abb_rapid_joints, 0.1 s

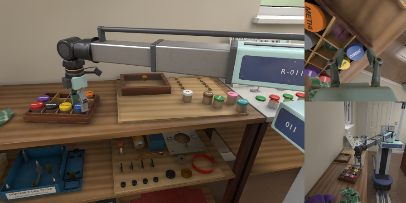R joints 35 86 186 188 0 -86 -66, 735 -473 66, 0 0 -100, -52 85 0, 62. Torso joints 675. Base. Camera 641 278 487, -23 -84 -49, -97 24 4
MoveAbsJ [34.7,86.4,186.5,187.5,0.2,-86.4,-66.2], vmax, fine, tool0;
g_MoveTo 61.9;
Set_torso [675.3];
Set_base [0.0,0.0,0.0];

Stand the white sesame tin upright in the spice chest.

MoveAbsJ [35.0,88.4,183.2,184.3,0.2,-88.3,-66.6], vmax, fine, tool0;
